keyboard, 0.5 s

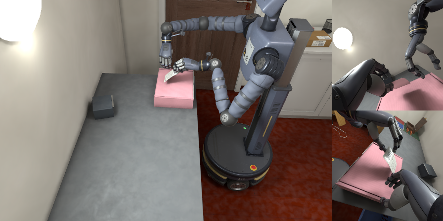R 35 944 1379, 16 98 9, -18 12 -98, 39, tips 15 20 124, 21 74 125, 4 74 125, -13 75 122, -28 77 109. L 73 893 1249, -70 70 13, 71 71 3, 18, tips 15 -31 124, 21 -63 125, 4 -63 125, -13 -64 122, -27 -66 109. Base. Camera 1879, 1 70 71, 100 -1 0

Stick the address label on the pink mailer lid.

L> d6 f15 s2 q1
